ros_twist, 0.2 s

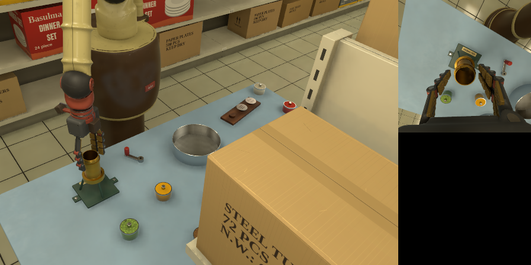R 341 -458 159, 0 1 -100, -23 97 1, 76. Base. Camera 1043 -973 977, -39 66 -64, 82 57 8

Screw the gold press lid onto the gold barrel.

twist: {linear: {x: 0.004, y: 0.001, z: 0.076}, angular: {x: -0.04, y: 0.01, z: 0.26}}
gripper: {position: 0.076}
cmd_vel: {linear: {x: 0.000, y: 0.000}, angular: {z: 0.00}}
